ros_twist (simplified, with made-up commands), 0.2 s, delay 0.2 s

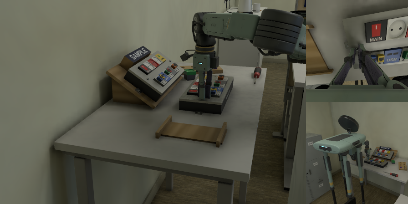R 549 5 62, 0 0 -100, -29 -96 0, 8. Base. Camera 495 1167 464, 19 -92 -35, -98 -19 -1

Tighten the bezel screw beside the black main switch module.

twist: {linear: {x: 0.012, y: 0.007, z: 0.000}, angular: {x: 0.00, y: -0.04, z: -2.24}}
gripper: {position: 0.000}
cmd_vel: {linear: {x: 0.000, y: 0.000}, angular: {z: 0.00}}
